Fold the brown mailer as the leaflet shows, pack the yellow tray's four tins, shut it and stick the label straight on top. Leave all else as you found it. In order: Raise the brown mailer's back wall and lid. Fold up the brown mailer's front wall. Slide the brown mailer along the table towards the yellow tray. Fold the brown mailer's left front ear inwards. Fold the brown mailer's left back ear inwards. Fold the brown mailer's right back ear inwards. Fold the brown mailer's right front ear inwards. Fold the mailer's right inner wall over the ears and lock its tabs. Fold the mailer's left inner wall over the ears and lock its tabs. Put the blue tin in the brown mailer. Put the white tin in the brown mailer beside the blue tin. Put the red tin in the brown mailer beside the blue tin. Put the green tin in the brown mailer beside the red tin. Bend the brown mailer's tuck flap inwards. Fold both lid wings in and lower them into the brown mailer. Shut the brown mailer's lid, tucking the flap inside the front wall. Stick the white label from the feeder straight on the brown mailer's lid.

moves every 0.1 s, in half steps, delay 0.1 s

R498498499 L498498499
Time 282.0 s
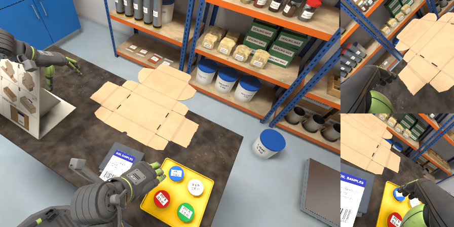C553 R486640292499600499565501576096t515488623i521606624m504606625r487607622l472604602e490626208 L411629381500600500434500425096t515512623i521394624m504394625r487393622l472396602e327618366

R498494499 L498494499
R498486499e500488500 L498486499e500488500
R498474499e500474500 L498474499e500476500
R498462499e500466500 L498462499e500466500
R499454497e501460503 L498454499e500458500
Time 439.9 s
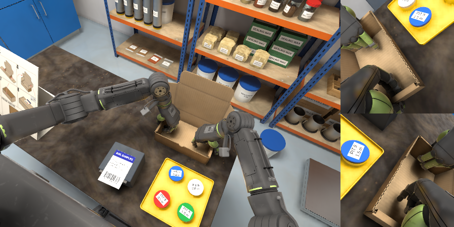C553 R546667334520598491412522542049t515501625i514586626m506544573r490541565l479540559e565618258 L503665357469594515416466542006t516461622i522441623m505440622r490456556l478458551e428623346

Lt502470484
Lr500500499
hold
Lt501474487i500506498m500504499
L501502496500500500500t500481492i500502500m501500501
L500500497501500501500t499485494i501500500m501498501
L500498497t499489496i500499501m501497502
L500494497t498492497i500499500m500497501
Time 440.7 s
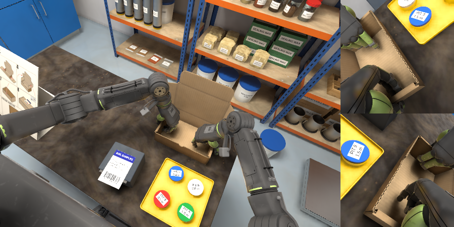C553 R546667334520598491412522542049t515501625i514586626m506544573r490541565l479540559e565618258 L503665357469594516416465541007t515461622i523439624m506438623r490456556l478458551e428623346

L500484497499500499500t498494498i500499500m500497501
L499474499497500497500t498492498i500502499m500501500
L499468499496500493500t500493498m500503499
L499470496494500489500t501491497i500504499m500505499
L499480496t501492497m500503499
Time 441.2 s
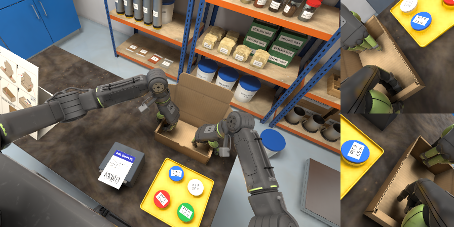C553 R546667334520598491412522542049t515501625i514586626m506544573r490541565l479540559e565618258 L503661357472595513415469542008t513460622i523437624m506437624r490456556l478458551e427623347

Lt501492498i500503500
Lt502494498i500502500m500501500
Lt502495499
Lt501497499i500501500m499500500
L499496499500500497500t500499500m500501500
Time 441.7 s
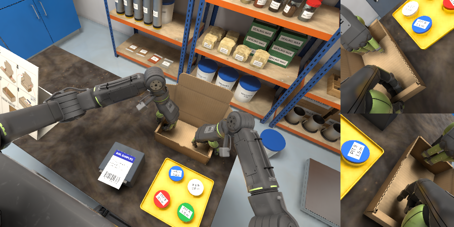C553 R546667334520598491412522542049t515501625i514586626m506544573r490541565l479540559e565618258 L503660357474596512414471542008t514461623i524438624m506437624r490456556l478458551e425623347

L497498497497500494500t499501500i500499500m500499500
L493498499493498487500t499502500i500497500m501497500
L492498500490500479500t500504500i500494500m500494500
L487498501487500473500t501513500i500493500m500494500r500502503l500502504
L486500503486500472500i500496501m500496501r500501503l500501503
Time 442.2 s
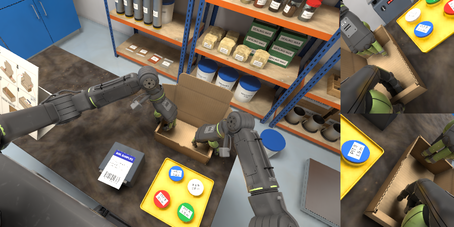C553 R546667334520598491412522542049t515501625i514586626m506544573r490541565l479540559e565618258 L502659356486599507411484543016t513465623i524434625m507433624r490457556l478458551e421626346

L487500504489500477500t501510501i500498501m500498501r500501505l501502506
L491500503493500484500t501504501i500499501m500499501r500501503
Li500499500r500503504l500500503
L497500500499500499500m500499500r500501504l500500502
Lr500501504l500500502
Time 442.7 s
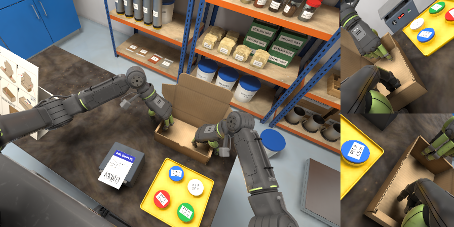C553 R546667334520598491412522542049t515501625i514586626m506544573r490541565l479540559e565618258 L501660357501600500410501544031t514476625i524430626m507430625r490460562l478460557e413631344

Lr500500502
L497500500r500500502
L496508501l501500501
L493516501
L493520501
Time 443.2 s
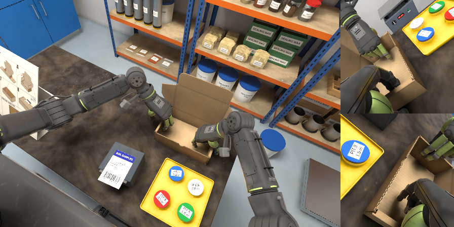C553 R546667334520598491412522542049t515501625i514586626m506544573r490541565l479540559e565618258 L500661357500600500410501544032t515476625i524430625m507429625r490460566l479460559e413631344

L496522501
L496532501
L494540500
L493538501
hold
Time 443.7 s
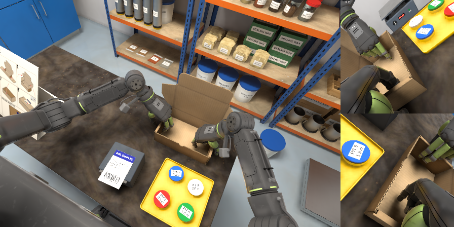C553 R546667334520598491412522542049t514501625i513587626m506544573r490541565l479540559e565618258 L501663357504600502410503544032t515476625i524430625m507429625r490460562l479460559e412632343

hold
R499490496 L489516503
R499466496 L489496503r500500505
R499430499t501497500i501506500 L492470500r500500505
R494408497t500496500i500506500m500500501r500500501l500499501 L494440500r500500504
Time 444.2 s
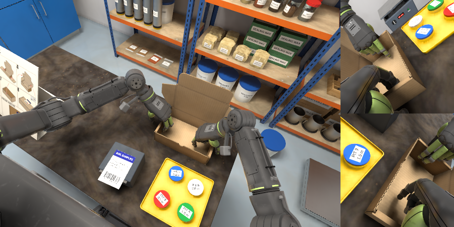C553 R546660333521597489412523541051t515501625i515591626m506544573r490541565l479540559e567615259 L500661357501600500410501544032t515476625i524430625m507429625r490460567l479460560e412631344

R482404493506496500500 L494422497497496500500r500500501
R466414491511492503500 L492426494499488501500r500500499
R436438495527484507500r500500501 L483440491500468500500r500500498
R409464499540474512500 L475452491500450500500
R394480501547470513500 L470460490500440500500e470518490
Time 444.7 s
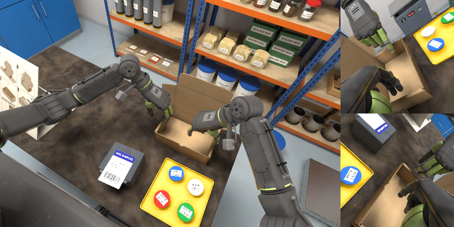C553 R533641333516598510407512534058t514498625i515596626m506544574r490540566l478539560e569613256 L497644356501600500403501523032t515476625i524430625m507429625r490460567l479460560e409628347

R400484501545472515500 L469462488500438500500
R438490500528482509500 L469466488500438500500
R477494500510494504500 L470466490500438500500
L472468488497438500500
L473468490497442500500
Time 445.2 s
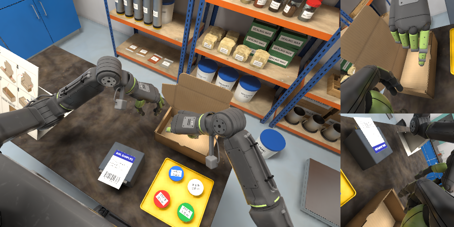C553 R519639334507594532402500522057t514498625i515596626m506544574r490540566l478539560e567618253 L490635354501600500404501472032t515476625i524430625m507429625r490460567l479460560e405631345

R499500499500500500500 L483478491500464500500
hold
hold
hold
Ri501500500m500500501 L497498500500500500500
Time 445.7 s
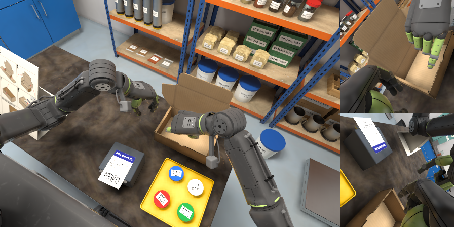C553 R519639334507594532402500522057t514498625i515596626m506544574r490540566l478539560e567618253 L487632353501600500412501452032t515476625i524430625m507429625r490460567l479460560e406632344

Rt501498500i503503500m499501512 L497498500
R499498499t501494499i506506499m498514534
Rt500492499i507508499m499537547
Rt500492499i506507499m501557538
Rm502545518
